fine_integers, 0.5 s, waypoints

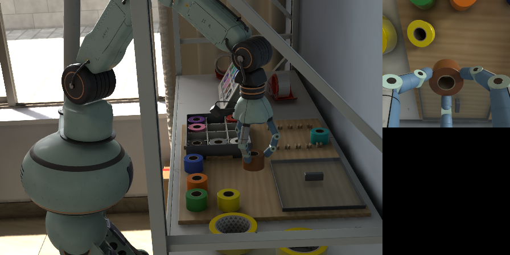R 359 -385 131, 1 0 -100, 65 76 0, 49, tips 0 -32 146, 28 16 146, -28 16 146. Base. Camera -1 -1599 736, 15 91 -39, 98 -19 -5
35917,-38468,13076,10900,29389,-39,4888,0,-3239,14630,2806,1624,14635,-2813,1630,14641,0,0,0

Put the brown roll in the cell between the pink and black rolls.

32980,-26259,13126,10917,29442,25,3434,0,-1888,14193,1211,678,14015,-1202,665,14012,-14,-18,0
